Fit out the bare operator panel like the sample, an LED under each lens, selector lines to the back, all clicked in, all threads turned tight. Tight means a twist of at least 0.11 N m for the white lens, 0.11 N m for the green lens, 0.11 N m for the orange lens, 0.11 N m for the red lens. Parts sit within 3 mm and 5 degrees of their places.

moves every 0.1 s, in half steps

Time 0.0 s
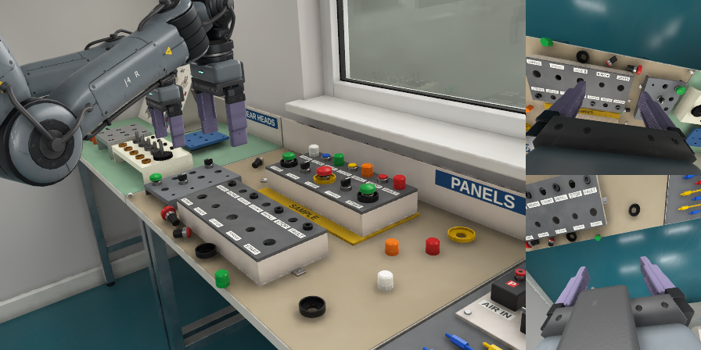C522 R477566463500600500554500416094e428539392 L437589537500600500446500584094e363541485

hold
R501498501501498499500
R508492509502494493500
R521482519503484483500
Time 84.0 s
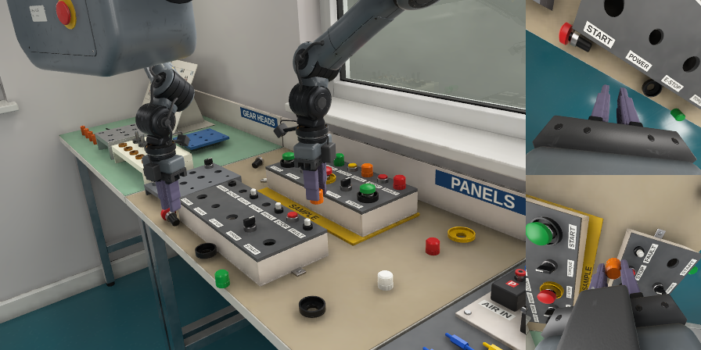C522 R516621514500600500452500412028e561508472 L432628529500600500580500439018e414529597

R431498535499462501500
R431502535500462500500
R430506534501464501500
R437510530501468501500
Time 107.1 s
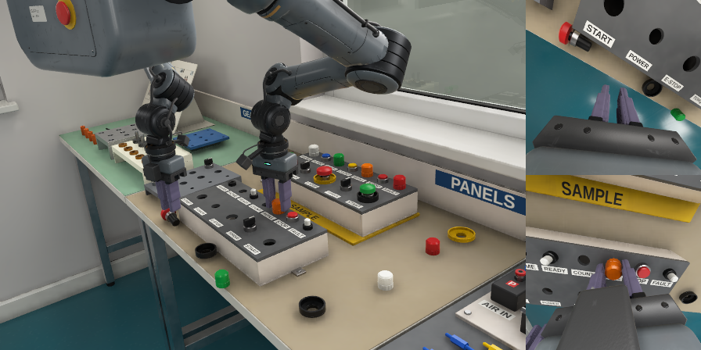C522 R497631524500600500579500439038e545542473 L433628529500600500580500439018e414530596

R501502501500502500500
hold
R499500499
hold
hold
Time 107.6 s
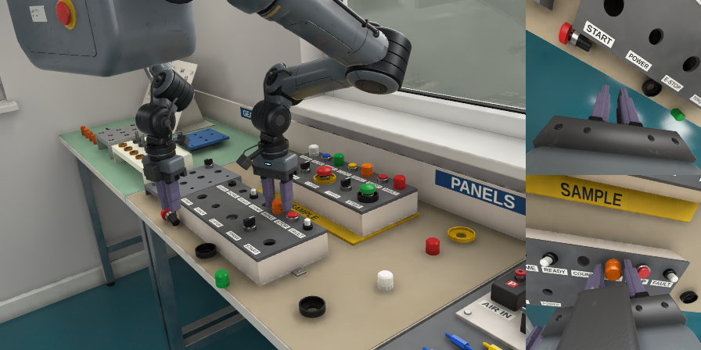C522 R497631524500600500579500438038e545542473 L433628529500600500580500439018e414530596

hold
R500478500e510480510
R500458494500500500527e519460517
R505456470500498500500e530456499
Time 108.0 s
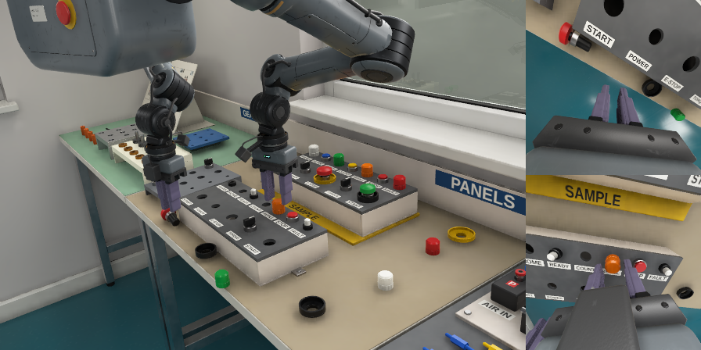C522 R497625523500600501579501439038e547537475 L433628529500600500580500439018e414530596

R508466439500496500500e535470470
R513484415500494500500
R516500404500492500500
R516510401499494501500
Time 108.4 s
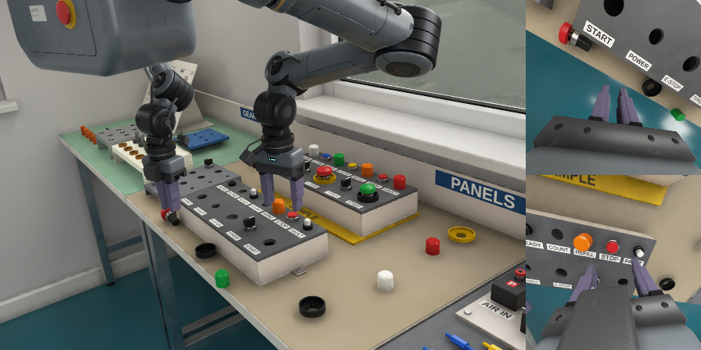C522 R500623505500600501582501443065e555533463 L433628529500600500580500439018e413530596

R516514401497494500500
R515518403499492499500
R513520404500492500500e518490408
R515524403500494500500e514486401
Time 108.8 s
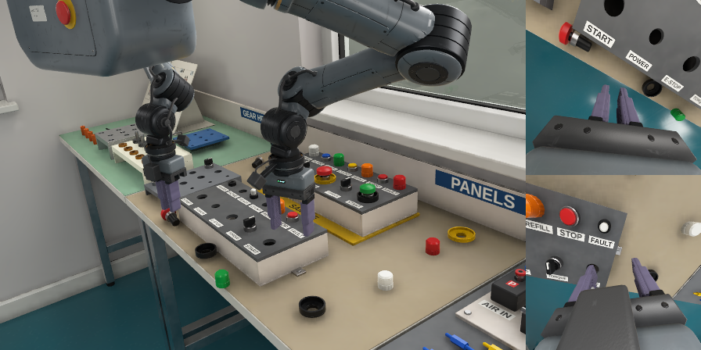C522 R503627483500600500585500447065e559533444 L432628529500600500580500439018e413530596

R516526404500494500500e507482397
R515530406500494500500
R515532408500494500500
R513538413500494500500
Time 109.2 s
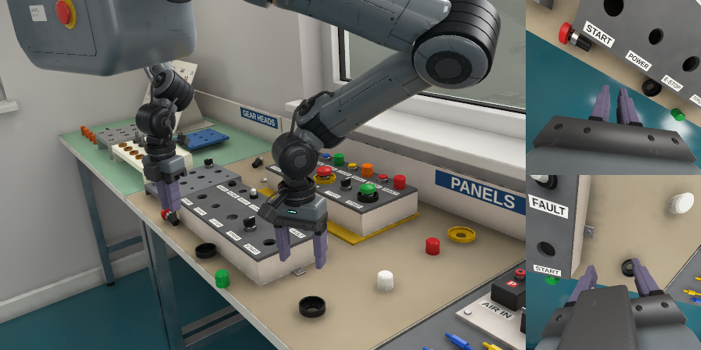C522 R507634463500600500587500451065e559528421 L433628529500600500580500439018e413530596

R513540418500494500500
R511538437500494500500
R508532456
R503518480503498500500
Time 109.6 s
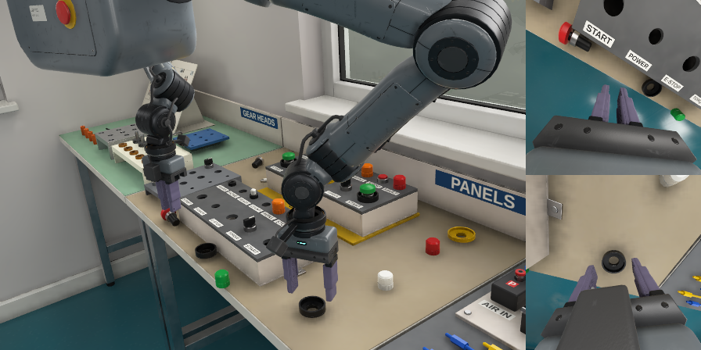C522 R509641450500600500589500454065e557525408 L433628529500600500580500439018e413530596

R500506494
hold
hold
hold
hold
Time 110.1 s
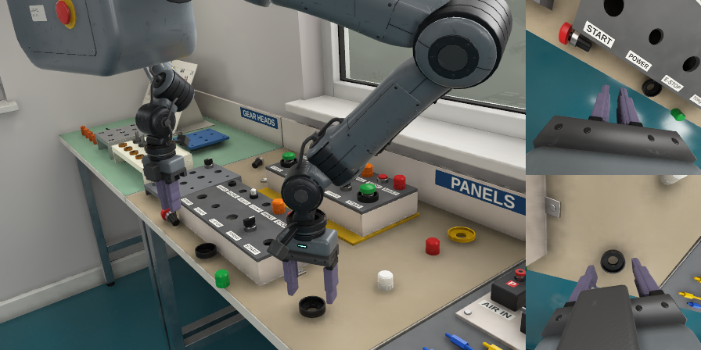C522 R509641450500600501589500454065e556525407 L433628529500600500580500439018e414530596

R499508501499500501500
R499518501
R499528501e501516518
R497530500500500500460
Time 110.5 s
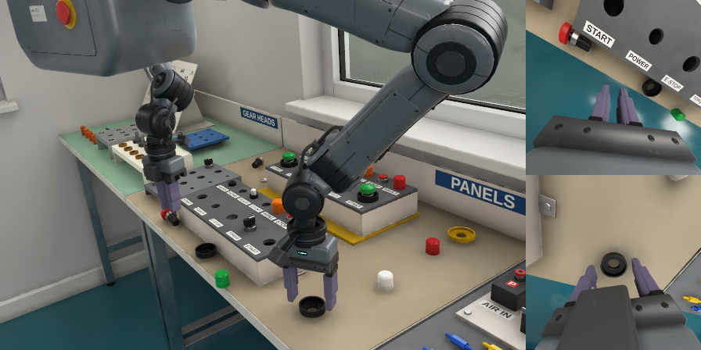C522 R508645450499600500589500454065e556527410 L433628529500600500580500439018e414530596

R500522500500500500460
R500512500500500500460
hold
R500502500500500500460
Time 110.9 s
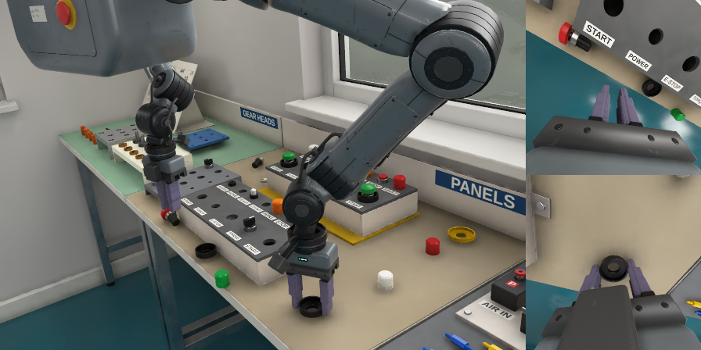C522 R508648450500600500589500454049e556529411 L433628529500600500580500439018e414530596

R500502500500500500490
R500502500500500500490
R500502500500500500490
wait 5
R500478500 L508488517500490500520
R499452501 L519474534500480500500
R495434518500496500500 L529468550500472500500
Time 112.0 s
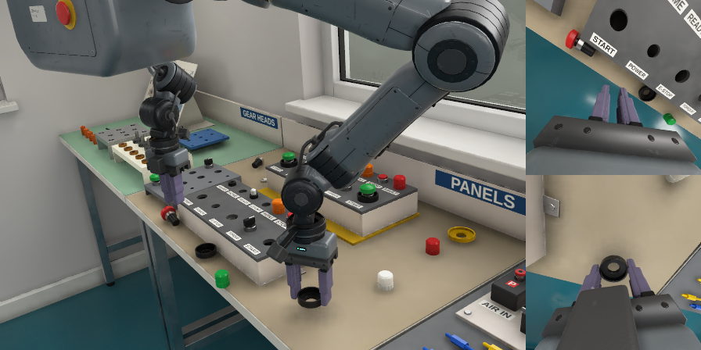C522 R508643450499600500589501454049e557526409 L434625532500600500584500446018e412527598

R485426536499492499500 L534470562500468500500
R473436562499490499500e517512561 L535474569500466500500e471454522
R463452580500490500500e516534604 L535480569500464500500e476460518
R458468592500490500500e507548629 L539486570500464500500
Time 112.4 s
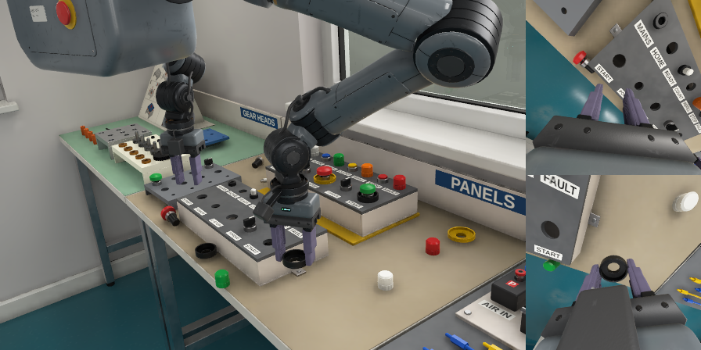C522 R502629465500600500592500461049e560528420 L443619548500600500596500472038e406517603

R458482595499488499500e494552638 L539492570500466500500
R457494594497490500500e481546634 L537498570500466500500
R460504588499490501500e476532620 L537504570500464500500
R467510573500492500500e475524590 L539510570500466500500
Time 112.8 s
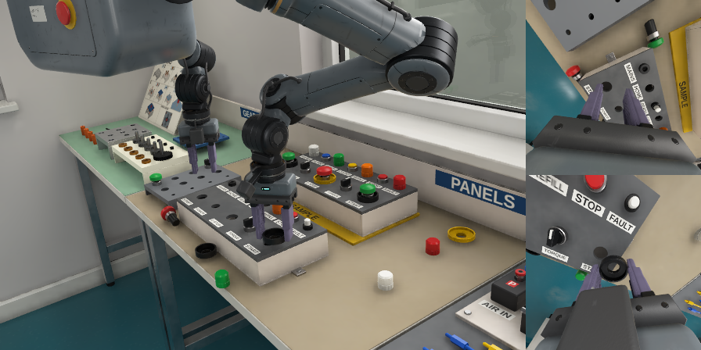C522 R494628483499600499595500468049e556537448 L450619562500600500600500496038e402513605

R478514552500494500500 L540514567500466500500
R485510525 L537520564500464500500
L537526564501466499500
L535532563501466499500
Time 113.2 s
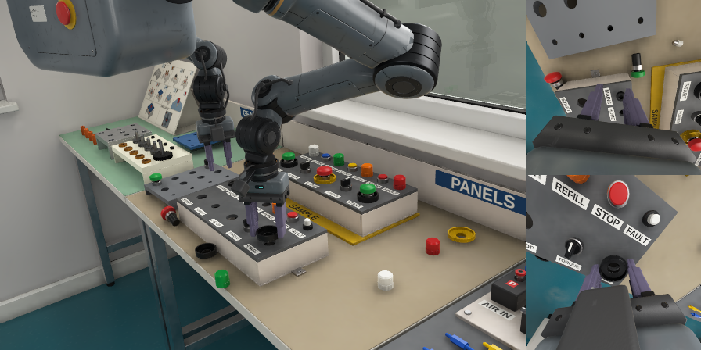C522 R490629490500600499595500470049e553540456 L460624579500600500597500525038e402514604

L534540559500466500500
L531546556500466500500
L527552549500466500500
R500500500 L522550537501470499500
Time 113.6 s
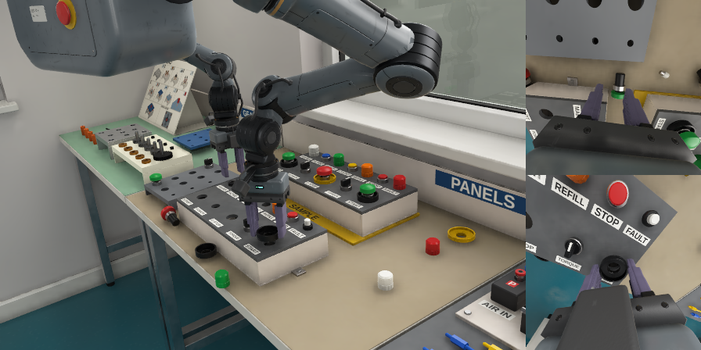C522 R490629490500600499595500470049e553540456 L466634590500600499587501549038e407520602

L515544527501476499500
L507526516500486500500
Le507498499
hold
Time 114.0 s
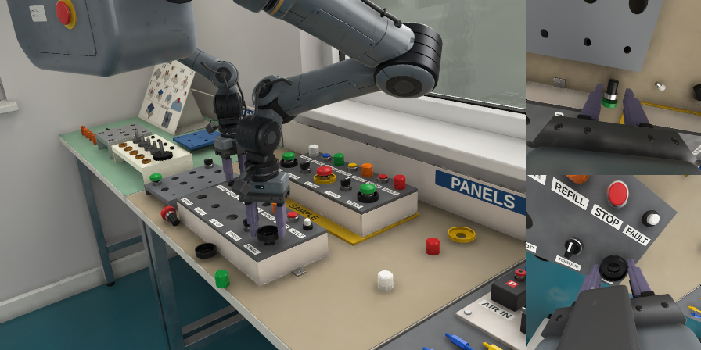C522 R490629490500600499595500470049e553540456 L468639593500600499582500557038e410524600

hold
R500500500
hold
R500504500
R500510500
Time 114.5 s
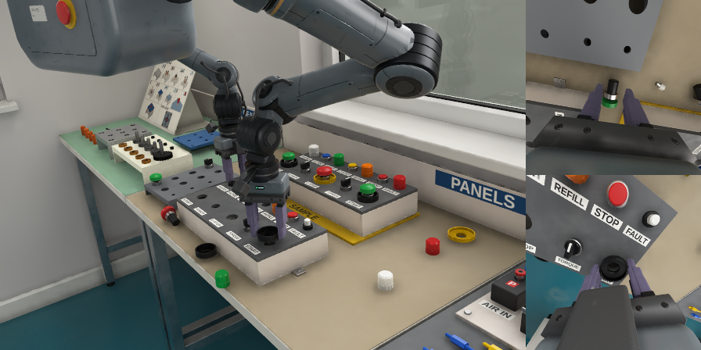C522 R490630490500600499595500470049e553540456 L468639593500600499582500557038e410523600

R500514500497500500500
R500514500
R499512501 L500500500
R500510500
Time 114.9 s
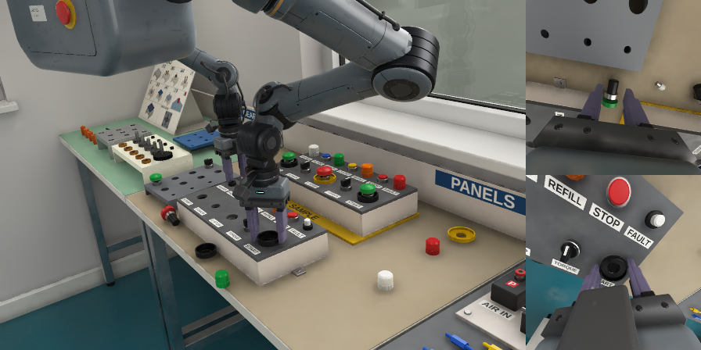C522 R490633490500600498595500470049e552541456 L468639593500600499582500557038e410523600

R500508500
hold
hold
R501502501500500500510
R501500501
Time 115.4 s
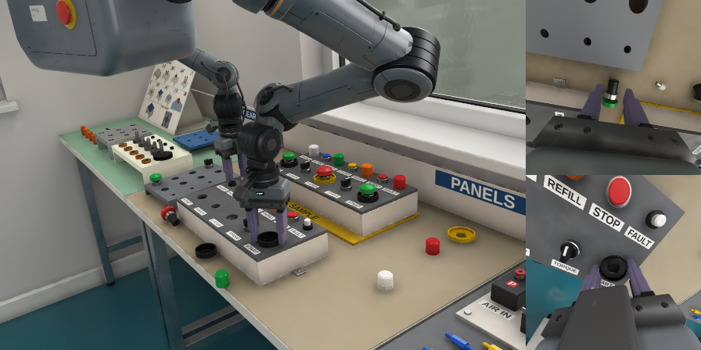C522 R490633490499600498595500470049e552541455 L468639593500600499582500557038e410523600

hold
hold
hold
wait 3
R500492500 L500514500
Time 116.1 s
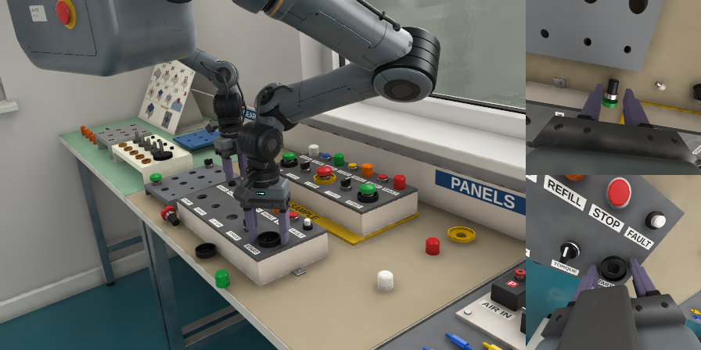C522 R490633490499600498595500470059e552541456 L468639593500600499582500557038e410523600

R500484500 L500528500501502499500
R501474499 L500534497
R500466497e511476523 L499532499
R500460500e513464537 L500528500
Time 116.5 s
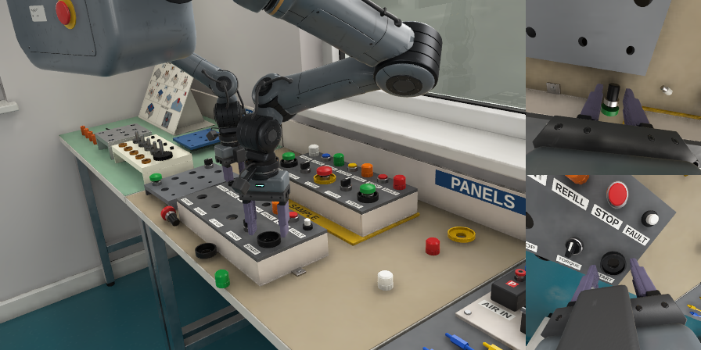C522 R490628490499600499595500470059e554538458 L468646593501600500583500556038e411527598

R500460503e512460538 L500524500500500500462
R500470500e509466530 L500516500
R500482497e505476520 L501510499
R499492499 L500506500
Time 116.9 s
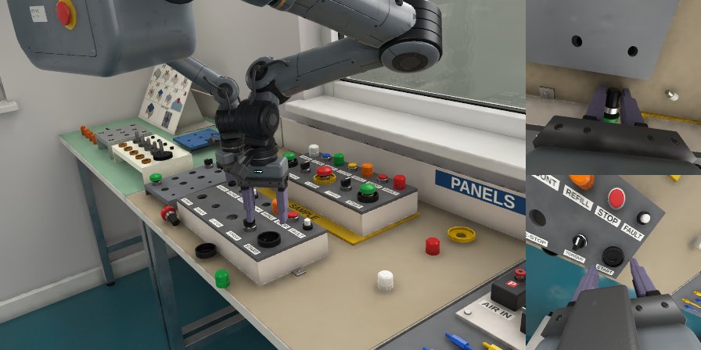C522 R490621490499600499595500470059e556531464 L468649593500600500583500556022e413529597

hold
hold
hold
hold
R500480511504502507491 L500478500
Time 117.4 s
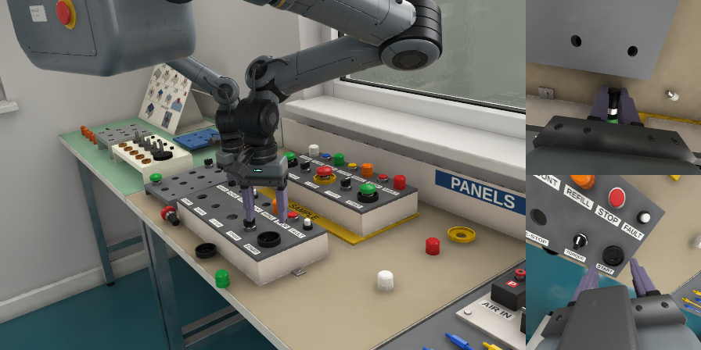C522 R490621490499600498595500470059e556531464 L468649593501600500583500556021e413529597

R498458524509506519500 L500452500
R498444535512508524500 L501434501
R498440541515510527500 L500428497
R498438547515510530500 L503420483495494491500e461456523
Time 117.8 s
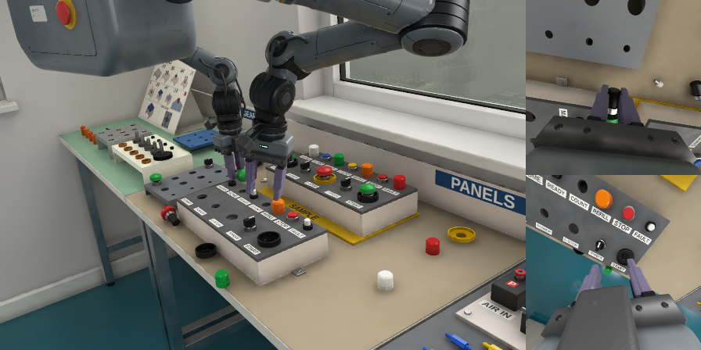C522 R490608498480598509591522465050e562524453 L468634592502600500583499556021e408523601

R500440550513508531500 L508416462488486481500
R497444555513508531500 L510424438484482477500
R497448558513510531500 L512440414481480474500
R494458561513510531500e505488473 L514456398479480473500
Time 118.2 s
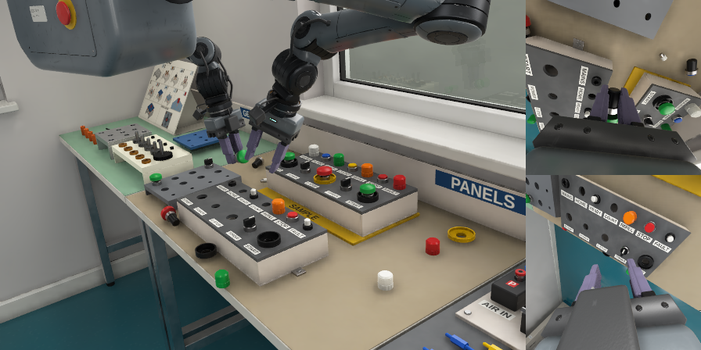C522 R489597509462590519582543462050e565519442 L470620580518598491574493566021e394517604

R489472563512508530500 L515464394479480473500
R482498551509506521500 L514472393478482474500
R477522528505504511500 L514478390477482475500e463524488
R484522510 L514484390477482475500e471528487
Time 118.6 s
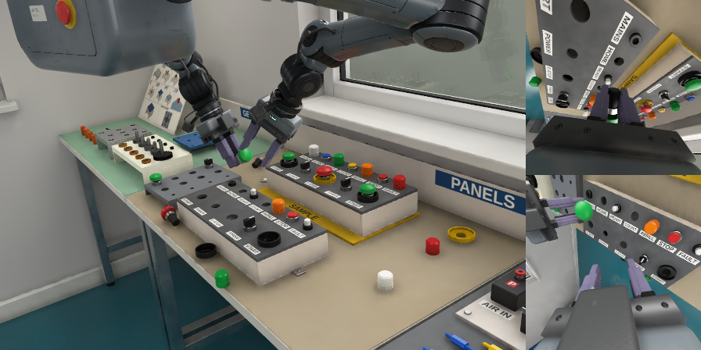C522 R486596519449581527572558462050e564521442 L473613556538590480562491578021e385521602

R494510503501500501500 L515488389477482475500
L514492390475484477500
L512494394475486477500
L509498414479488481500
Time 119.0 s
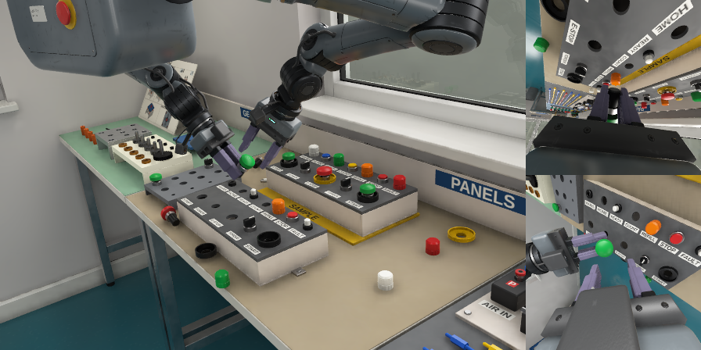C522 R485597519448581527572559463050e564522442 L477611530558576469549497587021e380531597

L507502435483490485500
L505502465
L500502489497500497500
hold
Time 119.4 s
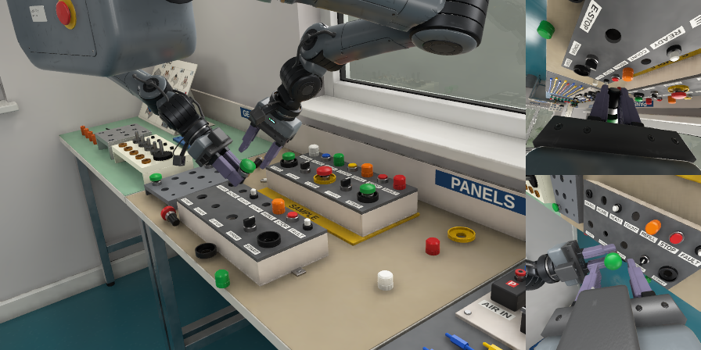C522 R485597519448581527572559463050e564522442 L477611523563571467547500588021e378537593

hold
hold
hold
R494506503
R489514505
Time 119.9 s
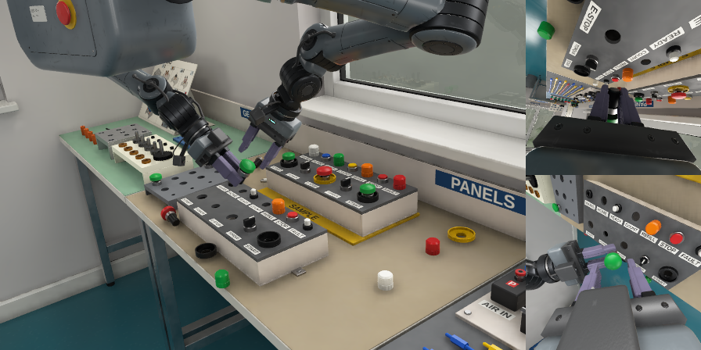C522 R485597520448581527572559463050e564523443 L477611523563571467547500588021e378537594

R487518507
R488518508500502500500
R490516507
R490514504500500500460
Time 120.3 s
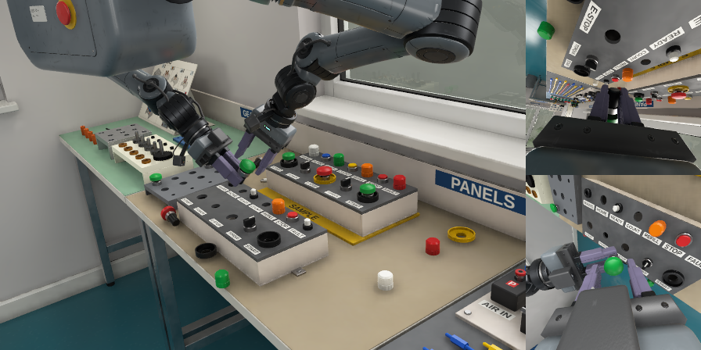C522 R482601521448581528571559462050e562526445 L477611523563571467547500588021e378537594

R494510503500500500460
R497506503500500500460
R499504501500500500460
R499502501500500500465
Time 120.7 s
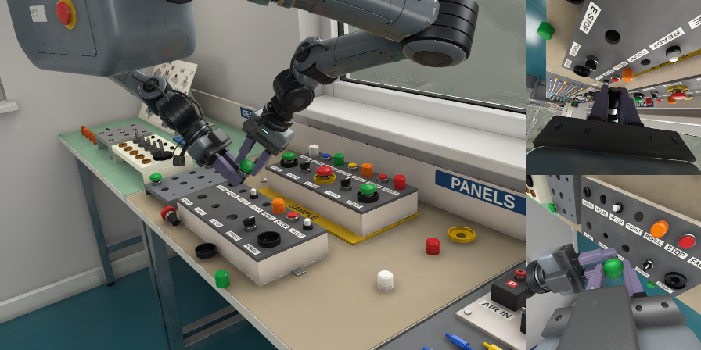C522 R481603522448581528571559462034e562527446 L477612523562571467547500588021e378537594

hold
hold
hold
hold
L501498499500500500514
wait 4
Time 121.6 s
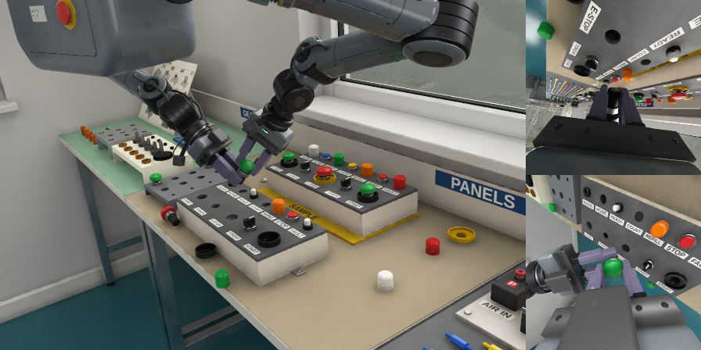C522 R481603522448581528571559462034e562527446 L477611523562571467547500588023e378537594

hold
L491492505
L477476514
R503500489500498494500 L467468518501500504500
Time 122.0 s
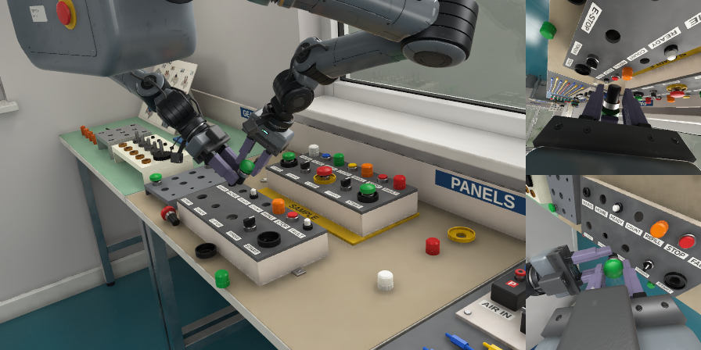C522 R481603522448581528571559462034e562527446 L475609524562571467547500588035e376534594

R508504470498492483500 L467470518504500510500e484464515
R514508454493488476500 L476482515509500519500e515470519
R515508447494486473500 L483500514515500527500
R515512444492486472500 L490512513516500531500
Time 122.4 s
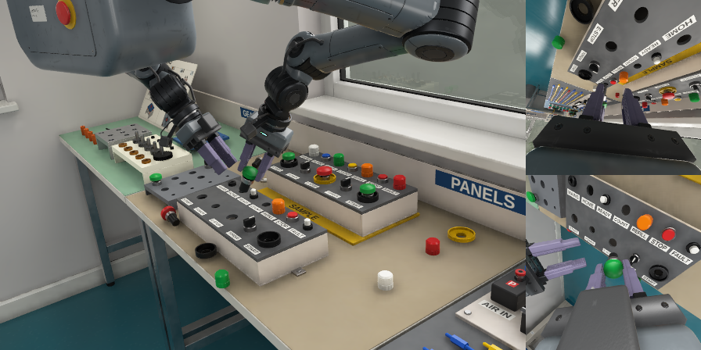C522 R483604514458588522581548466034e563525447 L469605528555579471547500588035e378528598

R515516444492486472500e501488527 L494518511518500533500
R515518447491484473500 L493520513519500534500
R518522447489484471500 L494520511519500534500
R515526447489484471500 L493520510518500536500
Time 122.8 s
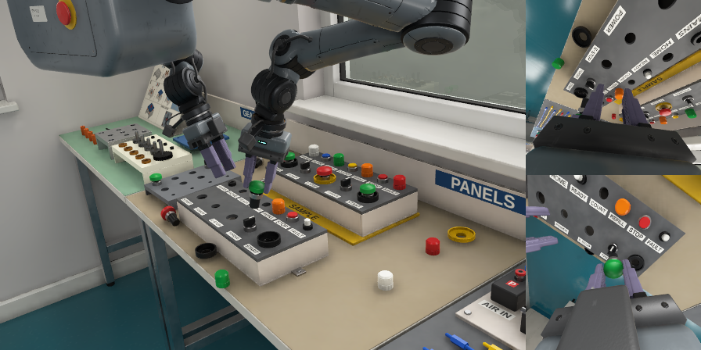C522 R487609501478597512594524474034e562524453 L467609530531594484547500588035e399528600

R514530451488484473500 L491520508518500536500
R514532456486484474500 L493518507519500534500e625484475
R512534463488486476500e476512562 L493518507519500534500e629464470
R508526476492490483500e480504552 L496512507515500527500e601464473
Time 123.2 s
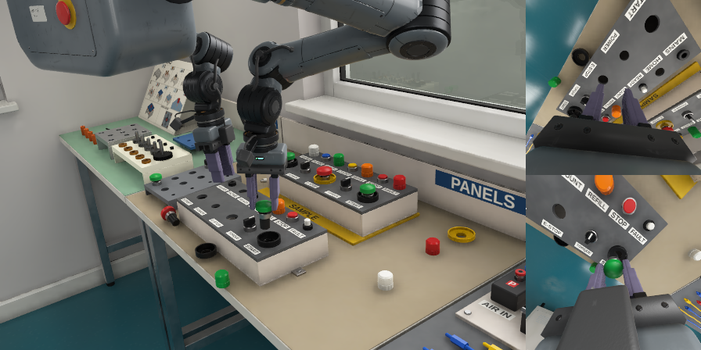C522 R489615492494600502598506484034e558526465 L466612532509599495547500588035e425524595

R504512490 L497506506508500514500e550480486
R500502497499498499500
L499500499
hold
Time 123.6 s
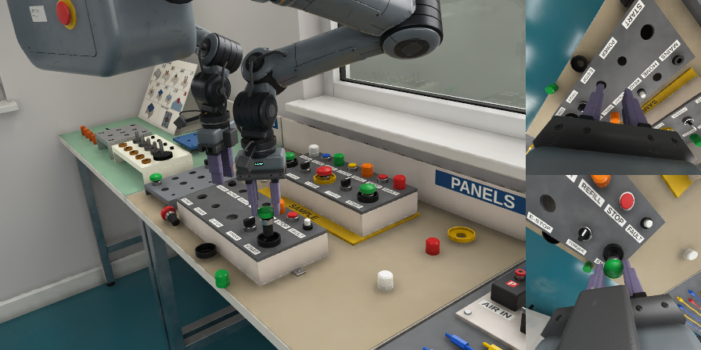C522 R490617490500600500599500487034e557527468 L465614533500600500547500588035e431522593

R500500500
hold
R500506500
R500518500
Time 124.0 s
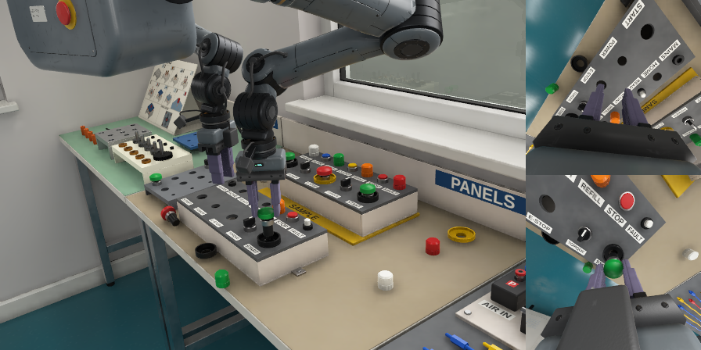C522 R490618490500600500599500487034e557527468 L465614533500600500547500588035e431522593

R500524500497500500500
R500522500
R500520500500500500500
R500520500
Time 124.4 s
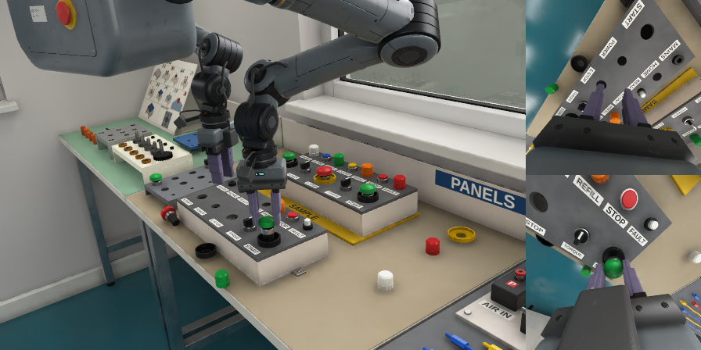C522 R490623490500600499599500487034e556530467 L465614533500600500547500588035e431522593

R500520500
R500522500
R500522500
R500520500
